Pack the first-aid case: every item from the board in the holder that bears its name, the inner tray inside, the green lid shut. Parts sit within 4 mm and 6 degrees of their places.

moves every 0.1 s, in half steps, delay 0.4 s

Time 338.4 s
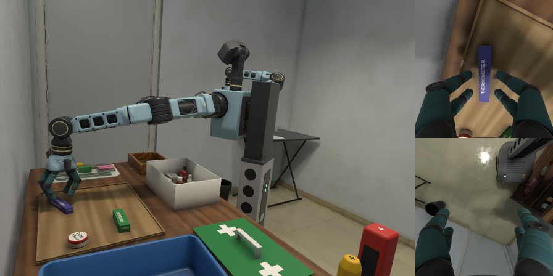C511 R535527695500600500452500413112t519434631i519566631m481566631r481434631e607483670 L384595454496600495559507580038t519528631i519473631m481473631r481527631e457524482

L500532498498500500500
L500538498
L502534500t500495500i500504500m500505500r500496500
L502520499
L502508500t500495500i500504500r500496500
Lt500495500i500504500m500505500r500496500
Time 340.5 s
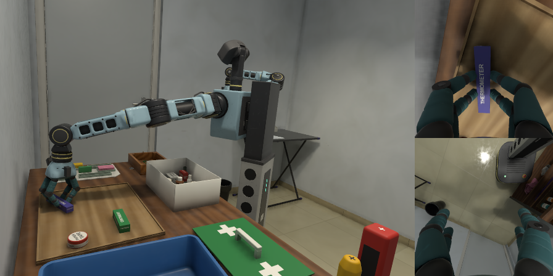C511 R535527695500600500452500413112t519434631i519566631m481566631r481434631e607483670 L384600453496600494559507580018t519516630i519482630m481483631r481517630e455526484

L495482647506436499500
L496488651508430500500
L495494653508428500500
L495498653508426500500e470502524
L496500651508428500500e465502529
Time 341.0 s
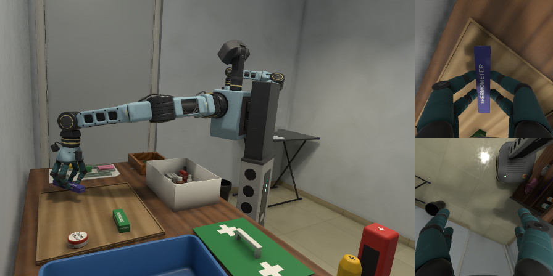C511 R535527695500600500452500413112t519434631i519566631m481566631r481434631e607483670 L383592473496600495537506593018t519516630i519482630m481483631r481517630e460522480

L495504645508432500500e461502536
L496506633509440498500
L497508618507448497500
L500512598504460499500
L500514580502470499500
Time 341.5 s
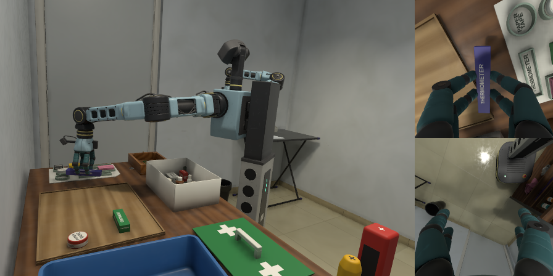C511 R535527696500600500452500412112t519434631i519566631m481566631r481434631e607482670 L382592506498600499484501599018t519516630i519482630m481483631r481517630e455522483

L500514560502480500500
L500512543502486500500
L500508525
hold
hold
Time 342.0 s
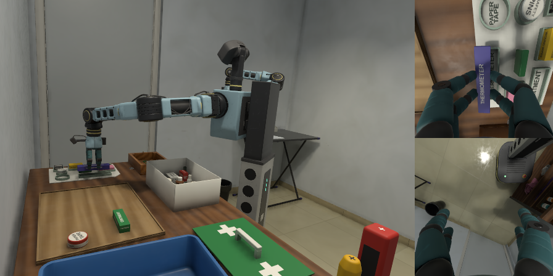C511 R535527696500600500452500413112t519434631i519566631m481566631r481434631e607483670 L381594529499600501452498588018t519516630i519482630m481483631r481517630e448524492

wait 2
L502502499502502500500
L500506498502504500500
L500510498
L500512500500504500500
L502512500500504500500
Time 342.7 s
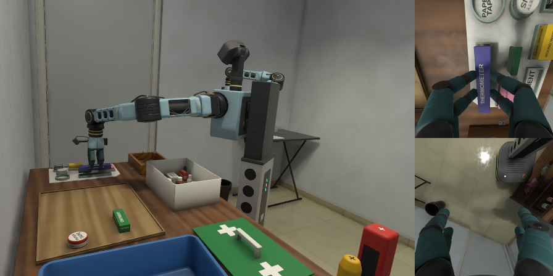C511 R535527696500600500452500413112t519434631i519566631m481566631r481434631e607483670 L380596533499600502448498586018t519516630i519482630m481483631r481517630e446525494

L502510500
L502510499
L502508499
L500508498
L500508500
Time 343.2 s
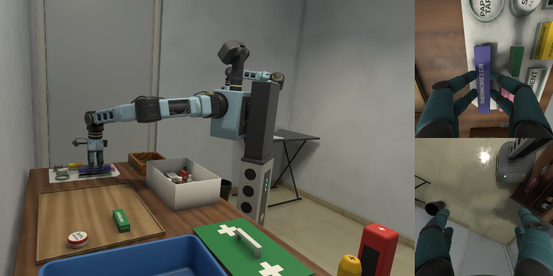C511 R535527696500600500452500413112t519434631i519566631m481566631r481434631e607483670 L380598533499600503451497587018t519516630i519482630m481483631r481517630e446525495

L502510500
L502512500
L502512499
L502512500
L502508500
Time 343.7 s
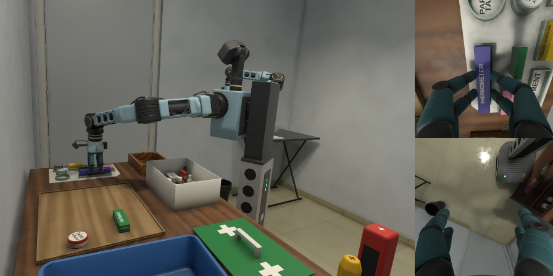C511 R535527696500600500452500412112t519434631i519566631m481566631r481434631e607483670 L380600533499600503451497587018t519516630i519482630m481483631r481517630e445526495

L502506500
hold
hold
hold
Lt500489496i500518493m500518492r500483493
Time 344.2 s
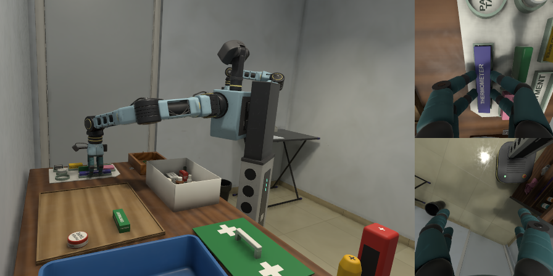C511 R535527696500600500452500413112t519434631i519566631m481566631r481434631e607483670 L380603533499600503451497587018t519516630i519482630m481483631r481517630e445527496

Lt500496499i500506498m500506498r500494498
Lt500501500i500499500m500499500r500501500
Lt500503500i500497500m500497500r500503500
Lt500503500i500497500m500497500r500503500
hold
L502498499
L502482499i500501500
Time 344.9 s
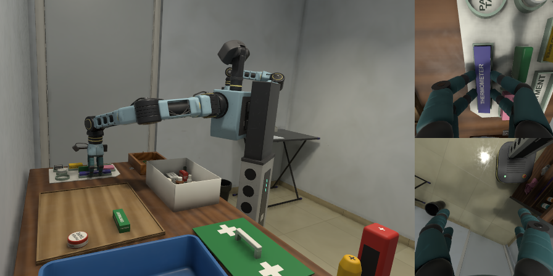C511 R536527696500600500452500413112t519434631i519566631m481566631r481434631e607483670 L380603533499600503451497587020t519517631i519480630m481482631r481518630e445527496

L503462497t500507500i500496500m500495500r500506500
L505444487500502502500t500520500i500484500m500482500r500519500
L512434468499502504500i500483500
L523444427497502505500t500513500m500486500r500514500
L534458389496504509500i500493500
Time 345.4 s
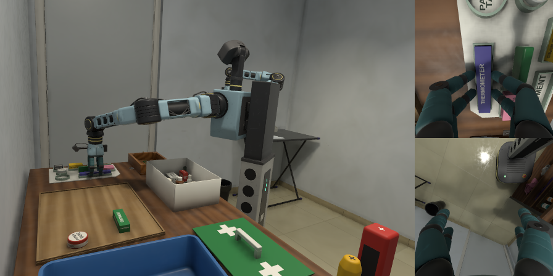C511 R535527696500600500452500413112t519434631i519566631m481566631r481434631e607483670 L380603533499600503451497587025t519519630i519478631m481479631r481521630e445527496

L545472361495504511500
L549478349494506515500
L550482347492506517500
L548486347492506517500
L548488347490506516500e602484450
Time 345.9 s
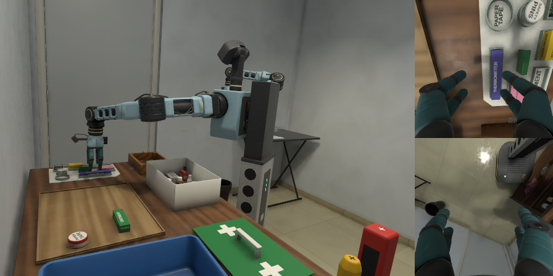C511 R535527696500600500452500412112t519434631i519566631m481566631r481434631e607483670 L383591523495600501453496588060t519539631i519462631m481462631r481539631e453523486

L548488347490508518500
L550490347490508518500
L550492347489508520500
L550494347489506520500e588496484
L550496347489506520500
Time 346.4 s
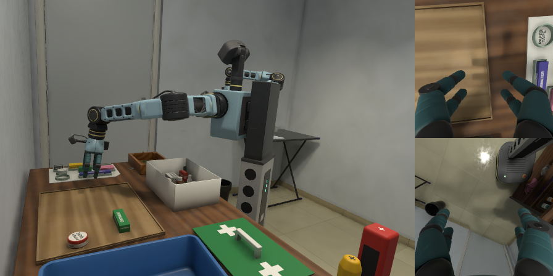C511 R535527696500600500452500413112t519434631i519566631m481566631r481434631e607483670 L393588489482598497457495590062t519539631i519461631m481461631r481539631e475518471

L550498347490506518500
L550500347490506518500
L550500347490506518500e542522497
L547502349488506516500e527536500
L545506359489504514500e510536500
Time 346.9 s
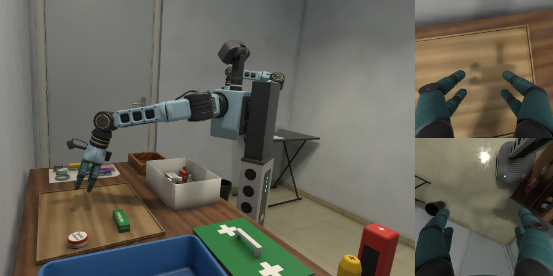C511 R536527695500600500452500412112t519434631i519566631m481566631r481434631e607482670 L403586456468594491463496593062t519539631i519461631m481461631r481539631e495516466

L540508372491504512500e494540501
L534512391493502511500
L528516414494502507500
L517524446495500505500
L506530475
